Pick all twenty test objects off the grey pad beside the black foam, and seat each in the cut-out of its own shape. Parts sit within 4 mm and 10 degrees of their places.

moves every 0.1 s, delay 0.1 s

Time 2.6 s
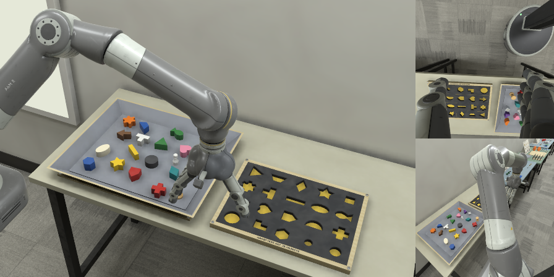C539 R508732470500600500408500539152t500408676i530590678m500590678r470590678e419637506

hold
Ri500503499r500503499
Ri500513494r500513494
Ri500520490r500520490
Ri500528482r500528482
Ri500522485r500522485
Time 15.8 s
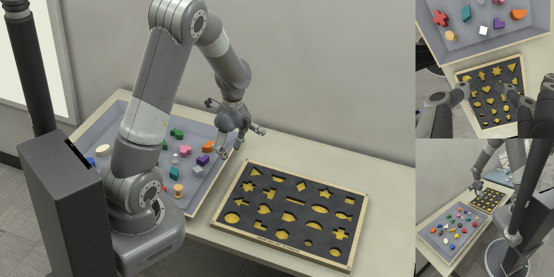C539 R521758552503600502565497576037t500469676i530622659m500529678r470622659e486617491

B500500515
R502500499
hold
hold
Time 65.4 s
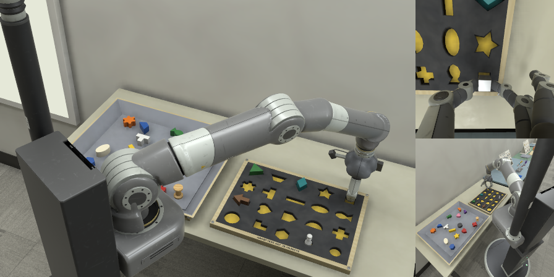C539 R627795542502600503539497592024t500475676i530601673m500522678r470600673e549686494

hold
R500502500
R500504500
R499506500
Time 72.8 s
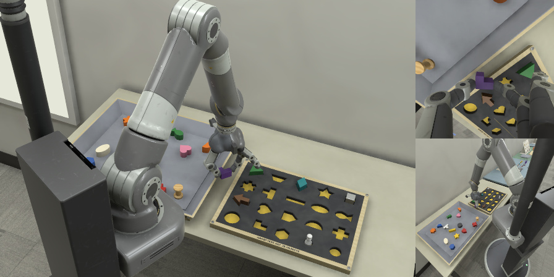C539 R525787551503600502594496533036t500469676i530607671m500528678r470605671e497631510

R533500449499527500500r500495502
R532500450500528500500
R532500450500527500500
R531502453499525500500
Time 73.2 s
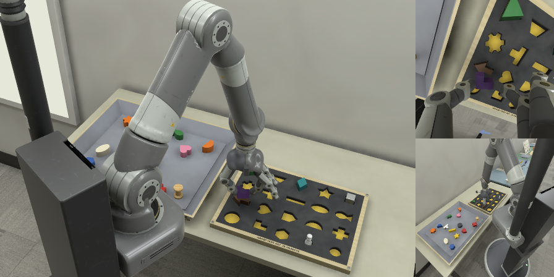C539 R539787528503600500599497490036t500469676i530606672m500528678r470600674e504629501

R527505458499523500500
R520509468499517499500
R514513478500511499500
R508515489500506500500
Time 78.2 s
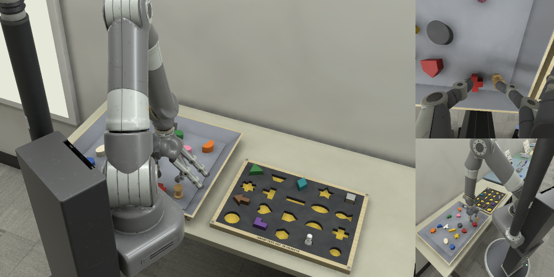C539 R468789555504600498595496470048t500463676i530624657m500534678r470625657e451630519

R451500524
R458501521500498500500
R466503516
R478505511
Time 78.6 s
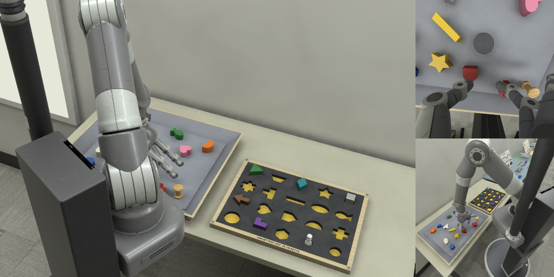C539 R448790565504600499596496473048t500463676i530624657m500534678r470625657e438634520

R489506505
R496505502
R499503501
hold
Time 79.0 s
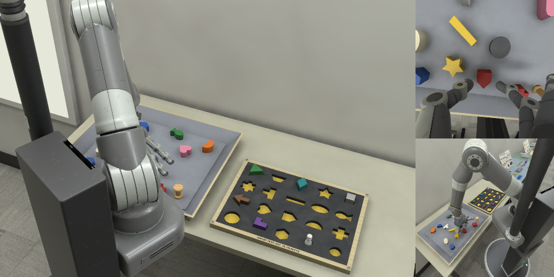C539 R443792567504600499596496473048t500463676i530624657m500534678r470625657e437636522

hold
R500502500
R500506501
R500511501
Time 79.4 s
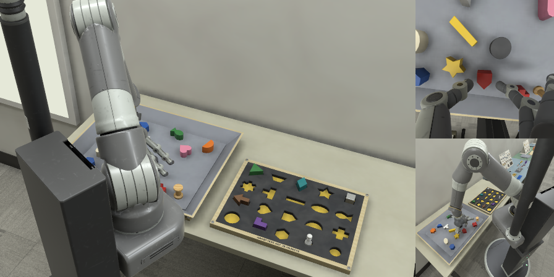C539 R443793568503600499596496473048t500463676i530624657m500534678r470625657e437637523

R501514500t500504500m500496500
R501513500t500505500
R500509500m500496500
Rt500505500m500496500
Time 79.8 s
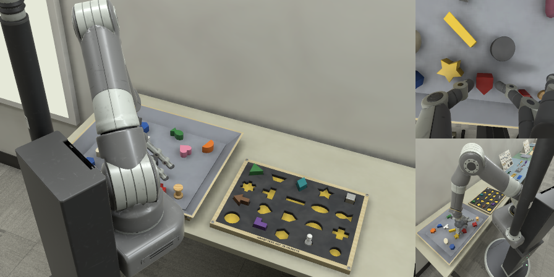C539 R443799568504600499596496473042t500466676i530624657m500531678r470625657e437641526

Rt500505500m500496500
Rm500496500
Rt500500501m500500501
R500498500t500502499i500498501m500495499r500498502
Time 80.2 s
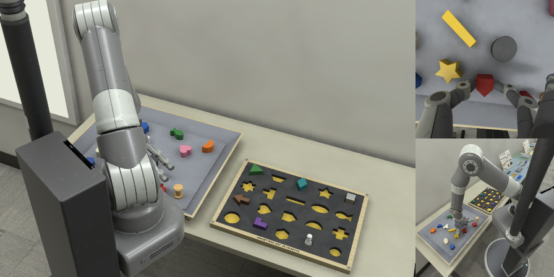C539 R443799568503600499596496473035t500470676i530624657m500529678r470625657e437641526

R500494500t500504499i500493506m500492498r500494505
R501486499i500493506r500493506
R502479499t500506499i500492506m500492498r500492506
R506475498500499500500i500492506r500492506
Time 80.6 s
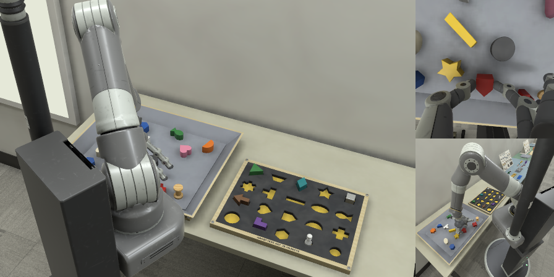C539 R443795568503600499596496473034t500470676i530618662m500527678r470619661e437636523

R513475496500496500500i500492506r500492506
R525482492500492500500i500492505r500492505
R538490488500488500500i500492505r500492505
R549496485499485500500i500494504r500492505
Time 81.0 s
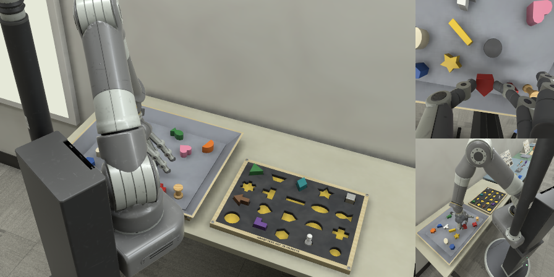C539 R452785565503600500598497482034t500471676i530609669m500528678r470610668e445629517

R556499483499483500500i500493504r500493504
R559500481500482500500r500494504
R559499481500482500500i500497501
R558499481499482500500i500498501
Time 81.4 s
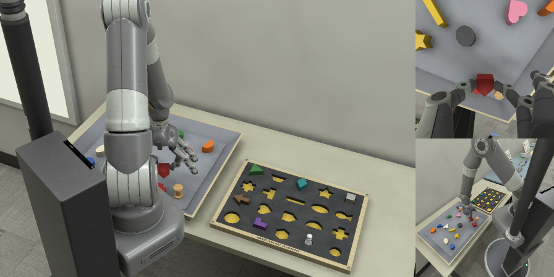C539 R476785556503600501600497509034t500471676i530601673m500528678r470602673e464626515

R558500482499482500500
R557500482500482499500
R557500482500482499500
R557500482500483500500
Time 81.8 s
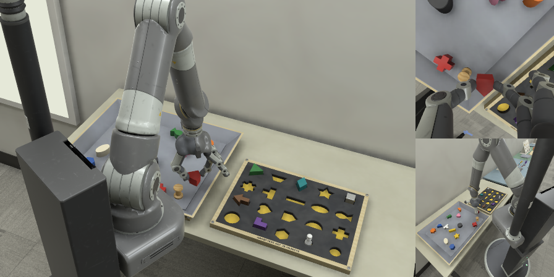C539 R502785548503600501593496537034t500471676i530600674m500528678r470600674e483626510

R557500482500483500500
R558499482500482500500
R558499481500482500500
R559500481500482500500
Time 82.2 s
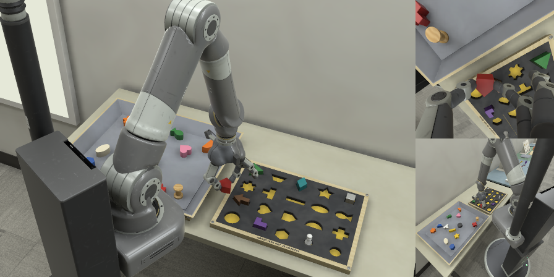C539 R527785539502600502579497561034t500471676i530600674m500528678r470600674e502627500

R560501481500481499500
R560500481500481499500
R558500482500482500500
R553502483500484500500
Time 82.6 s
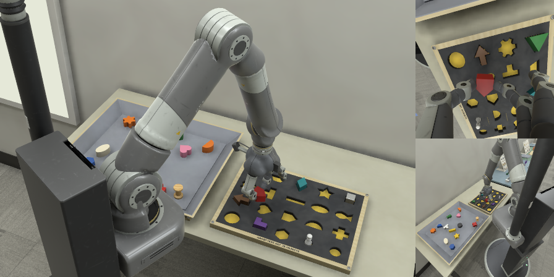C539 R554785529502600503558497582034t500471676i530600674m500528678r470600674e518633489

R546506486500486499500
R532511490500490499500
R519516494500494500500
R509517497
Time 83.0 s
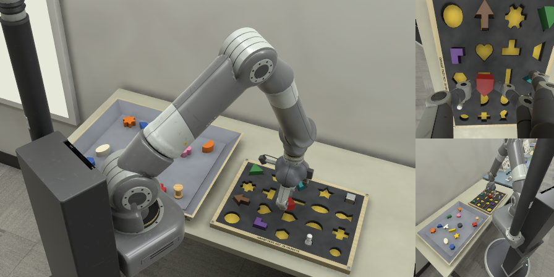C539 R571789523501600503541497591034t500471676i530600674m500528678r470600674e528640483

R503516499500499499500
R500511500
R499505500
R500501500
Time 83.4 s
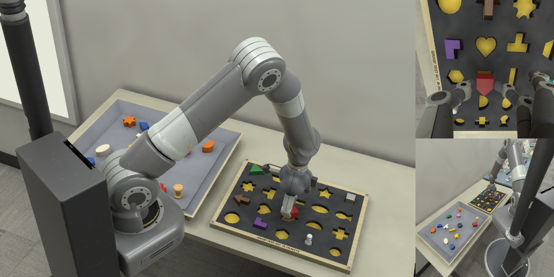C539 R573795523501600503539497592034t500471676i530600674m500528678r470600674e531643485

R500501500
hold
hold
hold
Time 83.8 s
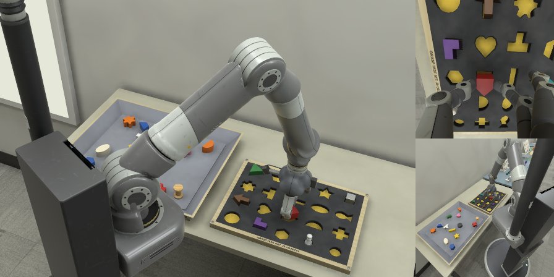C539 R573795523502600503539497592034t500471676i530600674m500528678r470600674e531643485

R499501500500499500500
R499504500
R500506500500500499500
R500507500
R500507500
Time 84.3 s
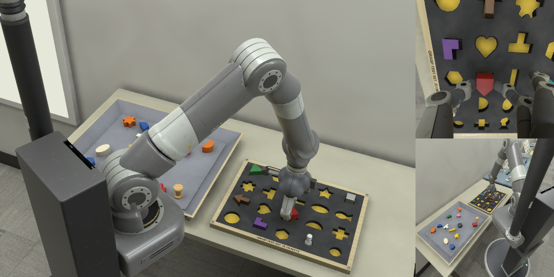C539 R573797523502600503539496592034t500471676i530600674m500528678r470600674e532645486

R500507500
R500504500
R500502500
hold
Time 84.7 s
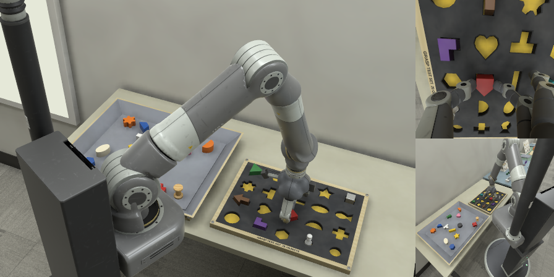C539 R573800523502600503539496592034t500471676i530600674m500528678r470600674e532646487

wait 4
R500501500t500503499m500496499
R500502500t500499500m500499500
Rt500498500m500502500
R500501500t500497500m500503500
R500499500t500495500m500504500
R500496500t500499500m500501500
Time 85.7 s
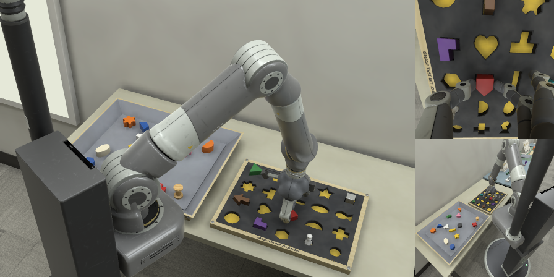C539 R573800523502600503539497592039t500468676i530600674m500531678r470600674e532646487

R498487500t500491500i500508495m500507500r500508495e497492491
R495480502t500491500i500516490m500508500r500515490e492487490
R487479506i500518489r500516489e486484498
R477482512i500516489r500515489e483484505
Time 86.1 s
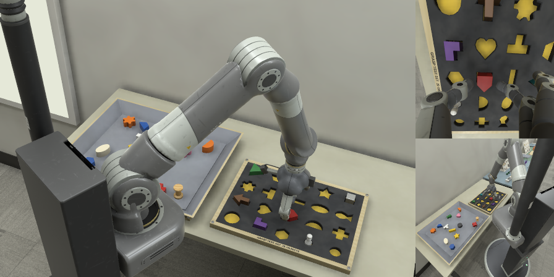C539 R570792524503600503539496592054t500460676i530613666m500538678r470612666e528641485

R464489519500500501500i500510492r500510492e480486513
R453496523i500506495r500507494e477489520
R446499526r500505496e474490524
R444500528i500504496
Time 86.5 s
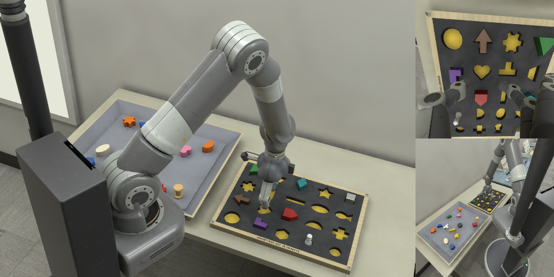C539 R550789535502600503539496592057t500459676i530622659m500539678r470623658e518635493

R443500528i500502498
R442500528
R442500528i500503497
R442500527
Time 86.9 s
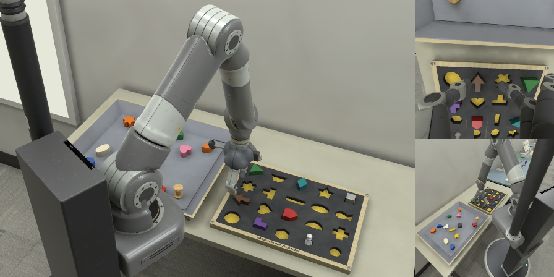C539 R525789548502600503539496592057t500459676i530622659m500539678r470625657e504632505

R443500528
R443500528
R442500528
R443499528
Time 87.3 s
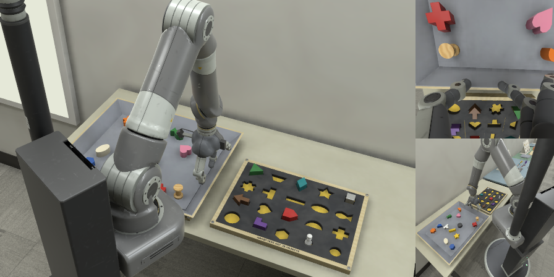C539 R499789561502600503539497592057t500459676i530622659m500539678r470625657e488632516

R443499528
R443500527
R444501528
R446501527500500501500
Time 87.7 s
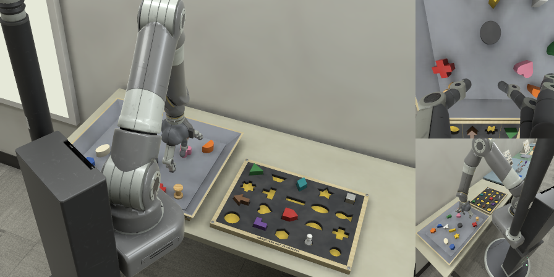C539 R474789575502600503539497592057t500459676i530622659m500539678r470625657e473635524

R453501523
R462502517
R476504511
R488507506
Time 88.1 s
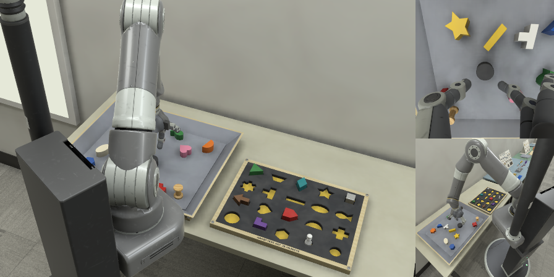C539 R458791583502600502539497592057t500459676i530622659m500539678r470625657e463638528

R495505503
R499502501
hold
hold
